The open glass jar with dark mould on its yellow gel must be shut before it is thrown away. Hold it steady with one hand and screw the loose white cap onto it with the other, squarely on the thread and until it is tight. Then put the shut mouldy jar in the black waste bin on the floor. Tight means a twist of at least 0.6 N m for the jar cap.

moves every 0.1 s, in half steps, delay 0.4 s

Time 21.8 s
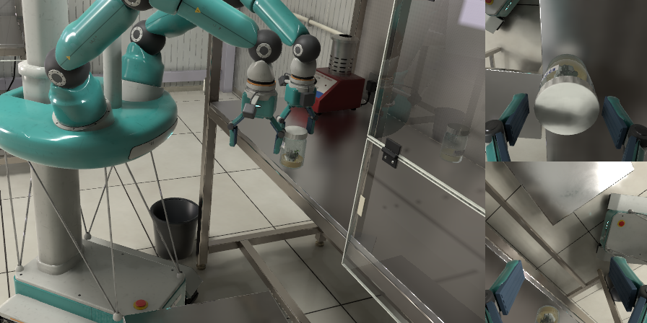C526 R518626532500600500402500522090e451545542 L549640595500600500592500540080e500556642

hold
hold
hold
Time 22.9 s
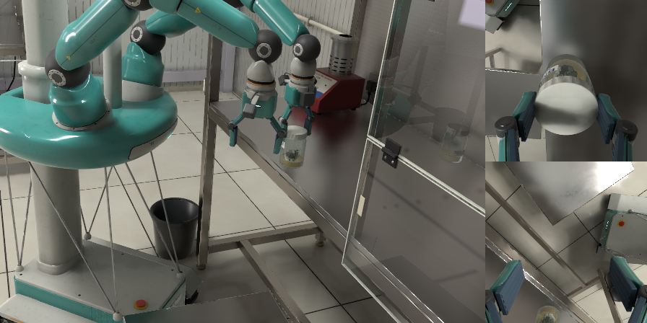C526 R518626532500600500402500522090e451545542 L548639595500600500591500541063e499555642

L394432528508488497500
L398440554506486500500
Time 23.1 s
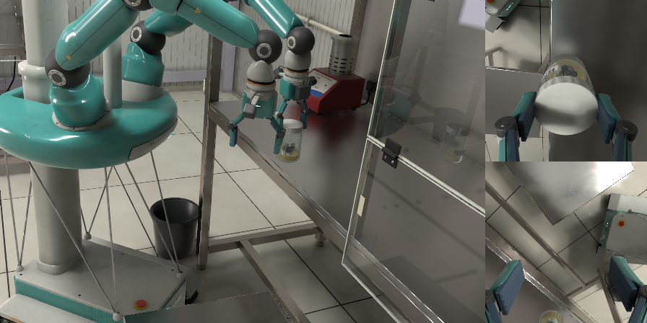C526 R518626532500600500402500522090e451545542 L544634594502600502590497544063e496551642

L410450577502482502500
L419460592496480504500
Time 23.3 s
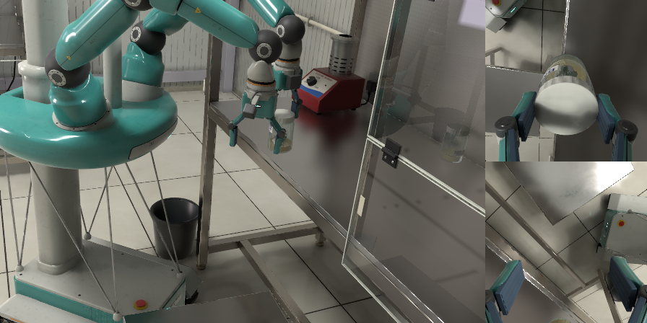C526 R518626532500600500402500522090e451545542 L536627594504600505588494547063e490544643

L428468604493478509500
L434474613491476511500
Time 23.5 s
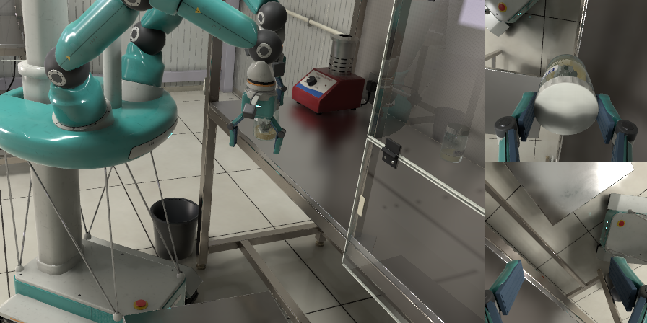C526 R518626532500600500402500522090e451545542 L524619596505600508586491551063e483536647

L439480617489474511500
L443484617487472511500
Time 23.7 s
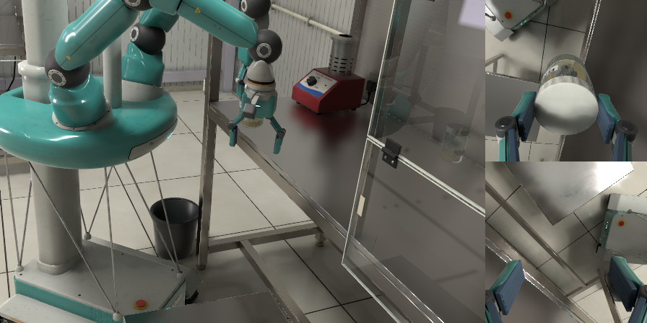C526 R518626532500600500402500522090e451545542 L514614604505599509582491556063e476530655

L445486618487470509500
L447488618487468509500
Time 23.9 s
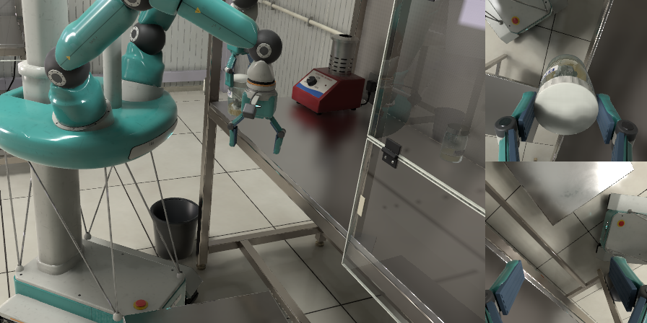C526 R518626532500600500402500522090e451545542 L506611615502600506578494563063e469525667

L447492618488466507500
L449496618490464503500
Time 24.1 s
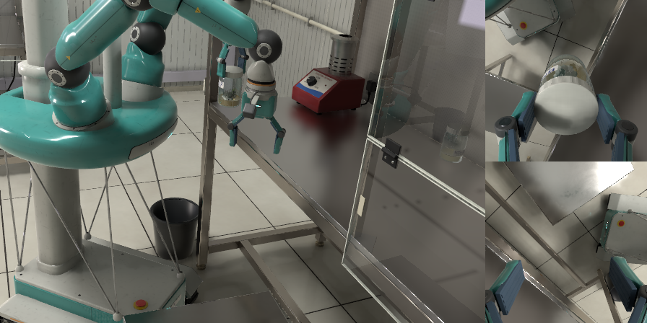C526 R518626532500600500402500522090e451545542 L500609627498600502571500570063e462522680

L449498616492462501500
L448500612494460500500
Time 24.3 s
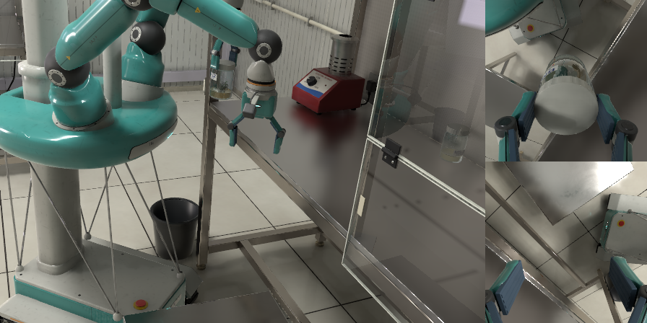C526 R518626532500600500402500522090e451545542 L494608640495600496563507577063e452522691

L451502600498460498500
L454502588502460498500
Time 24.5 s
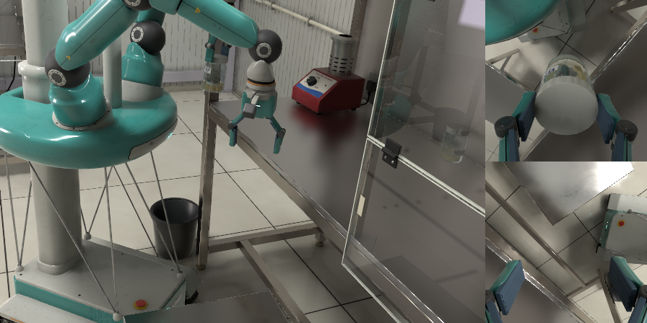C526 R518626532500600500402500522090e451545542 L488607652493599490552512584063e440523700

L458504579506460500500
L462504575506460502500
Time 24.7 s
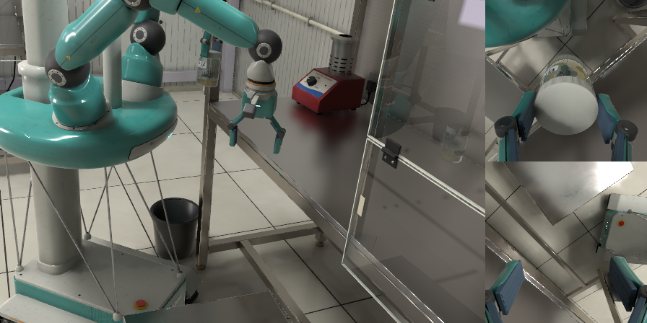C526 R518626532500600500402500522090e451545542 L483608665495599485540516590063e425524703

L463506569506460504500
L465510567506460506500
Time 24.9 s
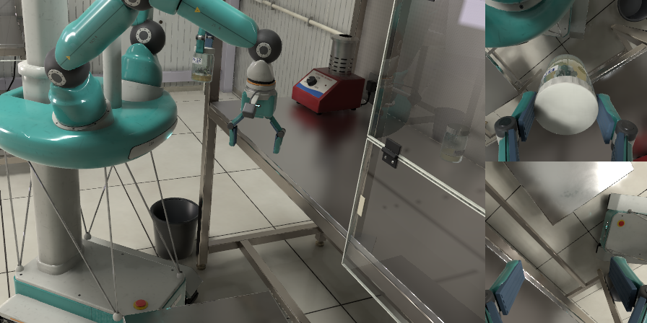C526 R518626532500600500402500522090e451545542 L477608676498598482526518595063e412525698

L465516567507458508500
L465520567507458510500
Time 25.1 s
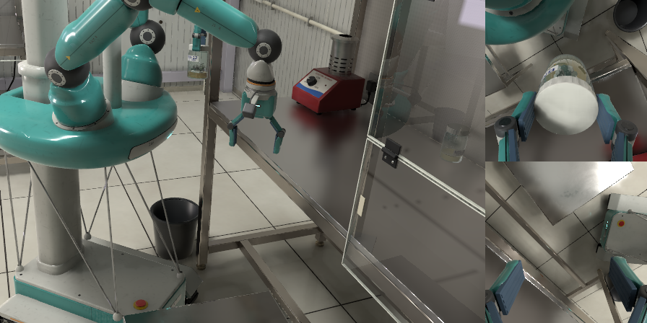C526 R518626532500600500402500522090e451545542 L473609684501599484512516598063e406525688

L465530569505458510500
L466544575503456510500
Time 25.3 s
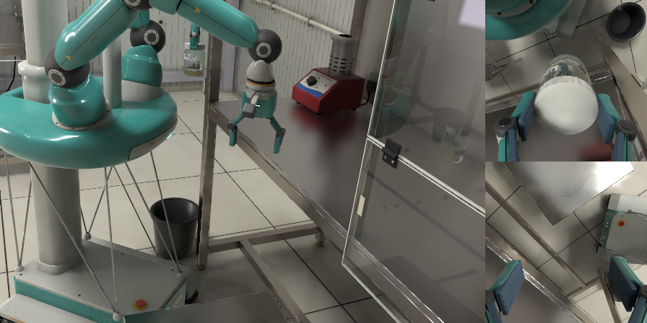C526 R518626532500600500402500522090e451545542 L470610690502599485500515599063e405523678

L468564583501452508500
L470580586498452506500
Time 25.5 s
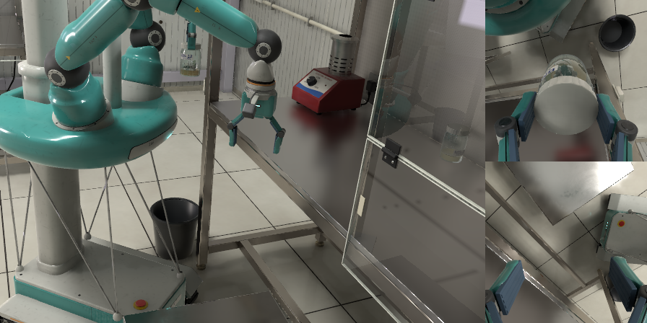C526 R518626532500600500402500522090e451545542 L465612698502599488481512597063e411521670

L474592586496456506500
L480600580494462506500
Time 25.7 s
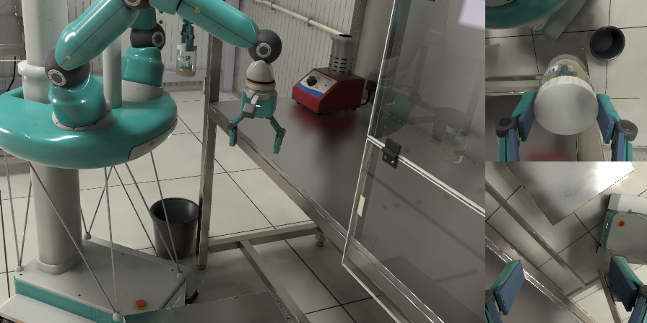C526 R518626532500600500402500522090e451545542 L461615705500599489466510593063e420519667

L488606575496466504500
L491610571496468504500
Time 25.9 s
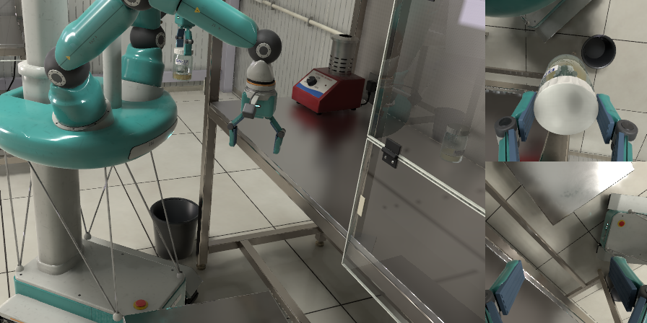C526 R518626532500600500402500522090e451545542 L458622713499599489450509586063e432517672

L495614567498472506500
L499616562498474506500
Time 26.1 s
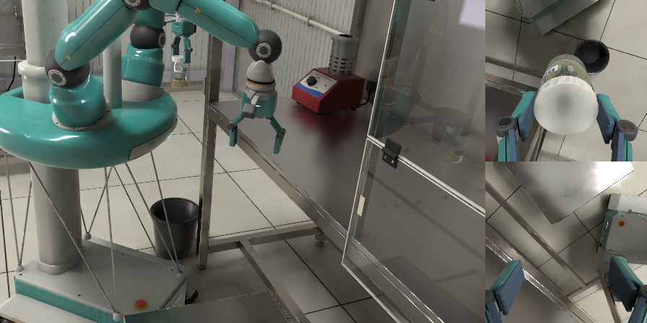C526 R518626532500600500402500522090e451545542 L456632722499599487436509576063e441519686

L502616558500476506500
L504618554500478506500
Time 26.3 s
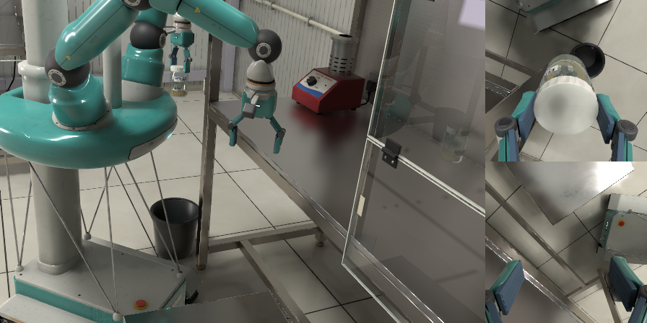C526 R518626532500600500402500522090e451545542 L454644730499599484427510567063e446525702

L508620550500478506500
L508622548502480504500
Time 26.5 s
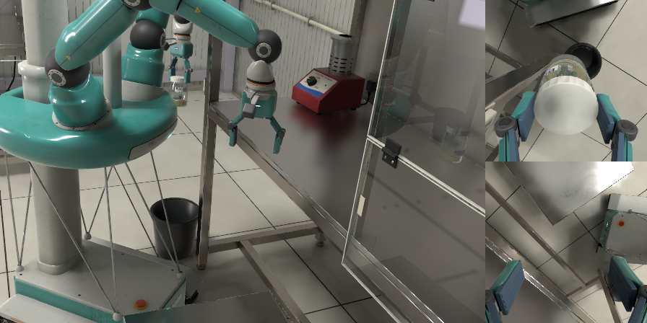C526 R518626532500600500402500522090e451545542 L454656736499598483420509559063e450533717

L509622543502482504500
L509620537502482504500
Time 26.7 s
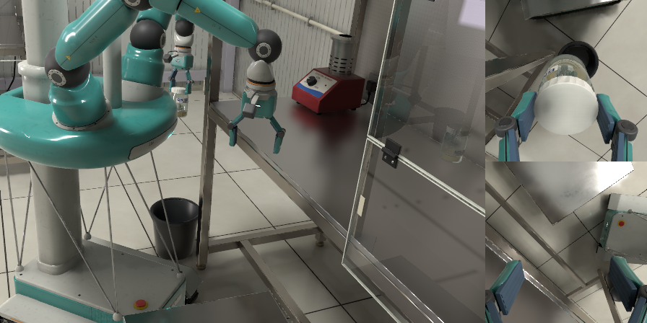C526 R518626532500600500402500522090e451545542 L454669742498598482414508551063e452544729

L509616533502482504500
L508606527502484504500
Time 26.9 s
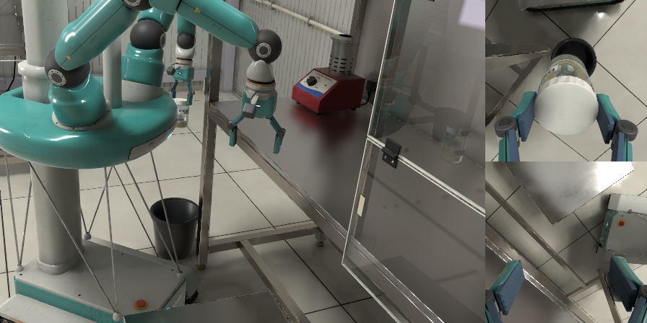C526 R518626532500600500402500522090e451545542 L455682748497598481410506544063e454556738

L507582519502488504500
L505556514504492502500
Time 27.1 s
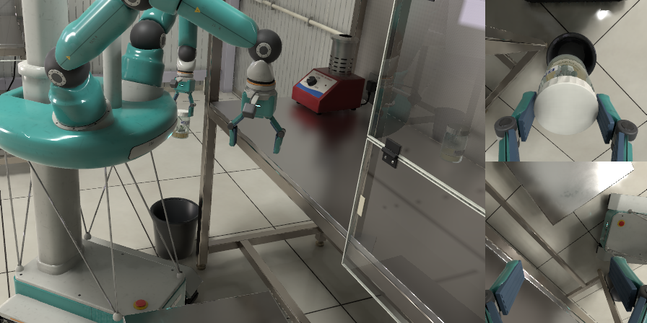C526 R518626532500600500402500522090e451545542 L456695752497598481407504538063e456568745

L501526508
L498504502500498500500
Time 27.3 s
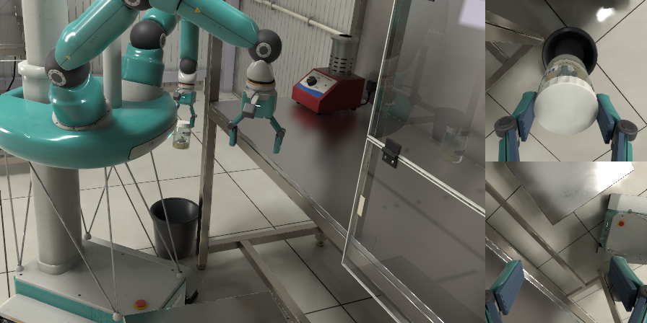C526 R518626532500600500402500522090e451545542 L458708756496598482405502531063e457581749

hold
hold
